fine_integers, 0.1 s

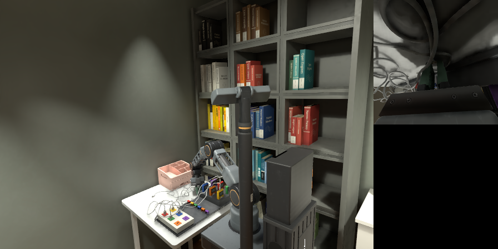R 505 -116 20, -39 27 -88, -57 -82 0, 10. Base. Camera -495 832 762, 74 -65 -18, -67 -74 -6
50480,-11628,1954,-27785,8753,6967,1021,0,0,0

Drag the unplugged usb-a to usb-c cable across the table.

50600,-11765,2298,-27801,8729,6972,632,-3,0,-3
